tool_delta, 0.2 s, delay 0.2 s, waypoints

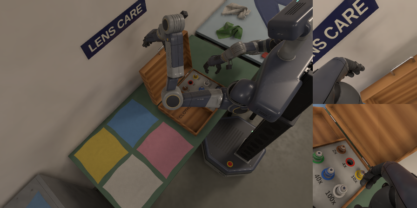R 242 1090 811, 0 100 -2, -95 1 30, 39, tips 15 20 124, 23 74 125, 6 74 125, -10 40 66, -21 39 60. L -68 737 712, 0 100 0, 75 0 -66, 96, tips 15 12 123, 21 -106 124, 4 -106 125, -13 -107 122, -28 -104 102. Base. Camera 1224, -9 87 48, 99 11 0

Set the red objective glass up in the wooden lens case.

R459512498500500504501t500499500i500500500m500500500r500500499l500500499 L499500501500500500500 B500500500
